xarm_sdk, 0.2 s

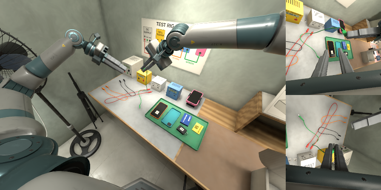R 625 236 1147, 25 61 -75, 19 73 66, 7. L 580 349 1139, 30 -73 -62, -20 -68 70, 29. Base. Head 23 44. Camera 132 35 1450, 66 28 -69, 39 -92 0
right.set_servo_cartesian([625.1, 235.8, 1146.8, 138.9, 3.5, 162.0])
right.set_gripper_position(48)
left.set_servo_cartesian([580.4, 349.3, 1139.3, 131.2, -20.6, 5.4])
left.set_gripper_position(193)
base.move(0.0, 0.0, 0.0)
head.move(22.8, 43.6)

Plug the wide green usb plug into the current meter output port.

right.set_servo_cartesian([636.5, 245.9, 1225.8, 134.2, -7.2, 152.1])
right.set_gripper_position(3)
left.set_servo_cartesian([580.3, 349.2, 1139.2, 131.2, -20.6, 5.4])
base.move(-0.1, 0.1, 0.0)
